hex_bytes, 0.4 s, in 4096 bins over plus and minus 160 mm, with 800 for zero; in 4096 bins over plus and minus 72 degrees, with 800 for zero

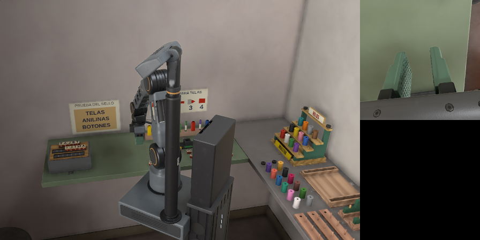R -187 971 1597, -1 100 -1, 20 -1 -98, 28. Base. Camera 1095, 1 47 88, 100 -3 0

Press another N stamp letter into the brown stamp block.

D7F8798228017F380FB39800800800
